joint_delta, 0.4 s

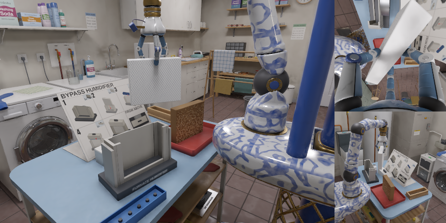R joints -22 10 3 87 -1 83 63, 442 171 1213, 0 -1 -100, 79 -62 0, 51, tips 0 -32 147, 29 18 147, -29 18 147. Torso joints 585. Base. Camera -57 785 1294, 55 -76 -34, -81 -58 -1

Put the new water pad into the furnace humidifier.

R425531566450489520472485t500518493i492487496m508488496
